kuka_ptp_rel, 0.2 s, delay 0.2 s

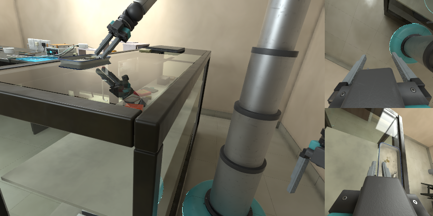R joints 17 57 -59 58 -11 19 38, 413 -388 962, 67 28 -69, 65 -66 37, 17. L joints -15 8 -11 37 0 -12 1, 79 236 716, 16 5 -99, -20 -98 -8, 78. Torso joints 546. Camera 546 327 1048, -46 -80 -38, -88 47 8

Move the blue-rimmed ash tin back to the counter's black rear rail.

R: PTP_REL {A1 0.52, A2 -1.09, A3 -0.06, A4 -2.17, A5 -0.21, A6 1.09, A7 -0.27}
